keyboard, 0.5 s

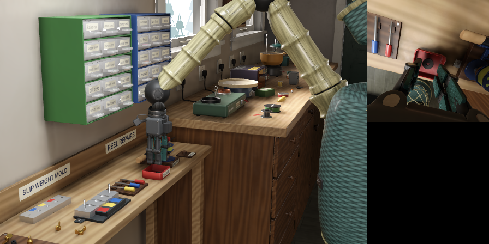R -88 535 1707, 0 100 1, 38 0 93, 38. Camera 606, 0 23 97, 100 -1 0

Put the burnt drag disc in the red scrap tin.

> d66 r89 s25
